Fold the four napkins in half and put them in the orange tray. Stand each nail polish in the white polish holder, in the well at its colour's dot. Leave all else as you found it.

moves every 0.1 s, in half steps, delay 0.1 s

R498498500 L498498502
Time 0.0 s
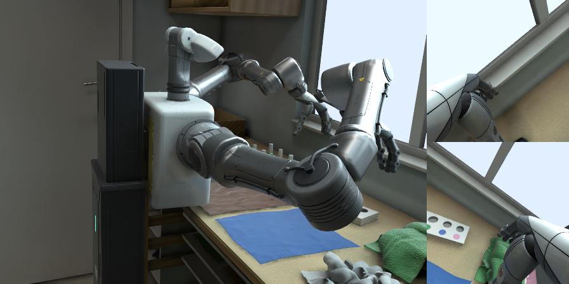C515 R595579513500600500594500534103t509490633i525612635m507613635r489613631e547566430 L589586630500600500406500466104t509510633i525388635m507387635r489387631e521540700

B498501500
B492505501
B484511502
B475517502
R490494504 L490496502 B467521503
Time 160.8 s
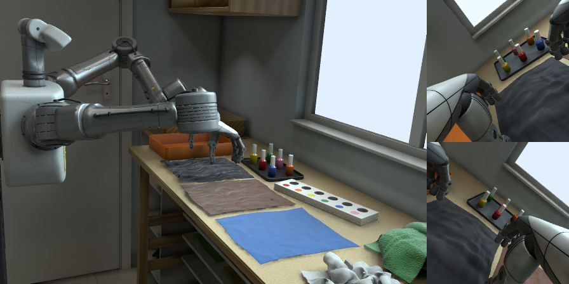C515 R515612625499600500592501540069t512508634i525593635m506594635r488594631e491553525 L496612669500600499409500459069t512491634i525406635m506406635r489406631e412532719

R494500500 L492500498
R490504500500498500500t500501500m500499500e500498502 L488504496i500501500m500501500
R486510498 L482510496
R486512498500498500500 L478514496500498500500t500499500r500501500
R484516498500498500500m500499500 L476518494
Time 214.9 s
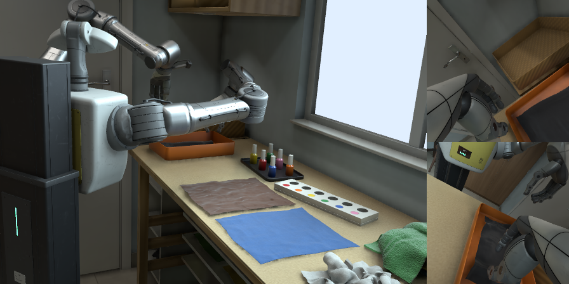C515 R506604702499600501401500485017t515527634i516574636m507547581r490544571e533564624 L454580700503600493541493409026t515470634i525429635m507428635r489428632e379499687

R498518490500468498500
R498528492500472500500
R498542494498480500500
R498552496498488500500e490526514
R498558496500492500500e494524508
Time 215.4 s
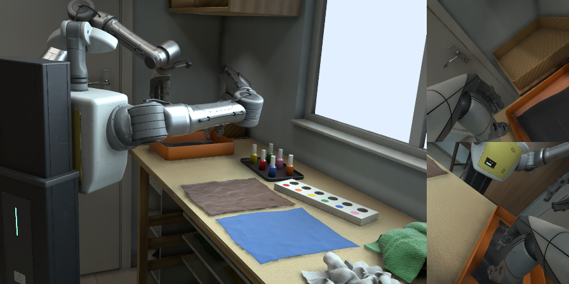C515 R506611700499600500408499461016t515527634i516574636m507547581r490544571e530568628 L454580700503600493541493409026t515470634i525429635m507428635r489428632e379499687

R498552496500494500500e494526506 Le502502498
R498542496500496500500
R498522498
hold
hold
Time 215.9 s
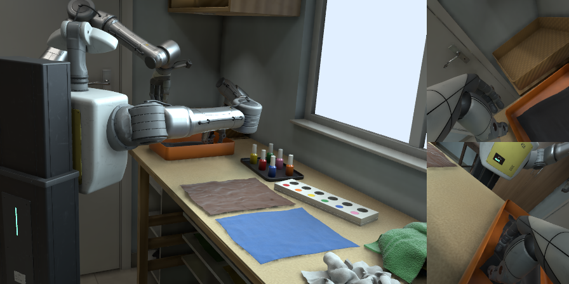C515 R506624699499600500410499456016t515528634i516574636m507547581r490544571e530574628 L454580700503600493541493409026t515470634i525429635m507428635r489428632e379499687

R498498498
hold
R498500498
R496502498
R496502498
R496502498
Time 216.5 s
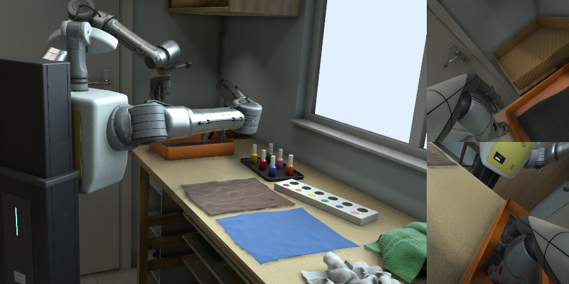C515 R506624699499600500410499456016t515528634i516574636m507547581r490544571e530574628 L454581700503600493541493409026t515470634i525429635m507428635r489428632e379499687

hold
R498500498
Ri500500499
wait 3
Rt500503500i500498500m500500499
Rt501508499i501493499m500500497r500500498
Rt501513497i501489497m500500496r500500497
Rt501510498i501490498r500500497
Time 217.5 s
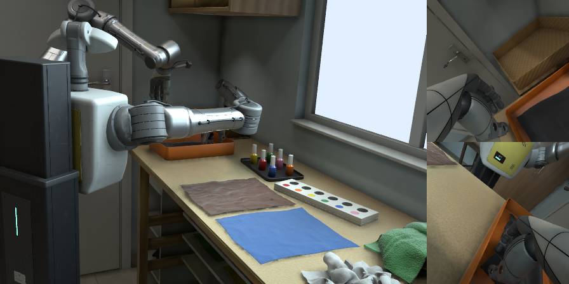C515 R506625699499600500410499456010t516532634i517570634m507547579r490544570e530574628 L454581700503600493541493409026t515470634i525429635m507428635r489428632e379499687

Rt500504499i500497499m500500497r500500497
Rt499503500i500497500m500500497r500500497
R498500498t499504499i500496499m500500497r500500497
Rt500505499m500500497r500500497
Rt500505499i501496499m500500497r500501497
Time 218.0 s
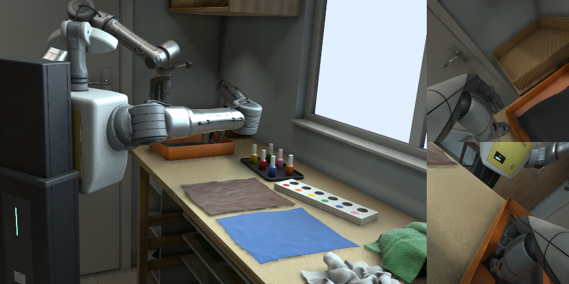C515 R506625699499600500410499456000t517541632i518561632m507547574r490544565e530575628 L454580700503600493541493409026t515470634i525429635m507428635r489428632e379499687

Rt499504499i500497500m500500497r500501497
Rt499503499i500497500m500500497
Rt499504499i500496499m500500497r499501498
Rt500505499i501496499m500501498
R498500500t500505499i501496499m500501498r500501499
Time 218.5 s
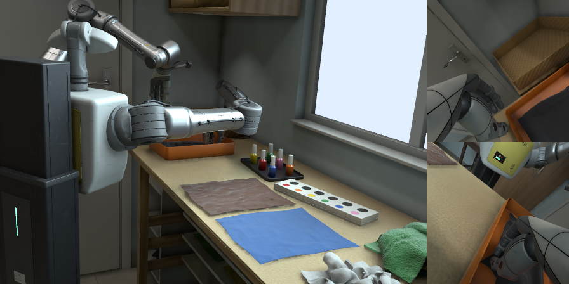C515 R506625699499600500410499456000t517543632i518559633m507547569r489545561e530575628 L454580700503600493541493409026t515470634i525429635m507428635r489428632e379499687

Rt500505499i501495499m500501499r500501499
Rt500505498
R498500498t500506498i501494498
Rt500506498
Rt500506498
Rt500506498
Rt500506498
Rt500506498
Rt500506498
Rt500506498
Rt500506498
Rt500506498
R498496498t500506498
R498492500t500506498
R498484502t500506498
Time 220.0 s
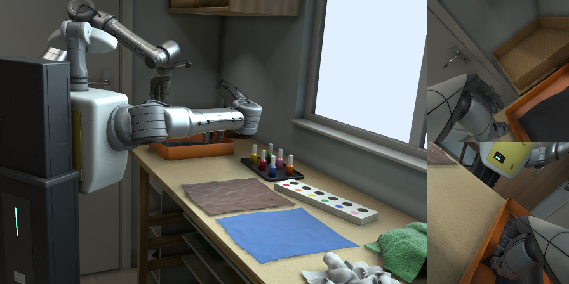C515 R506625699499600500410499456000t518543632i518559633m507548568r489546560e530575628 L454581700503600493541493409026t515470634i525429635m507428635r489428632e379499687

R496476504t500506498
R496470506t500506498
R496468508500498498500t500506498
R496468510t500506498
R494468512t500506498
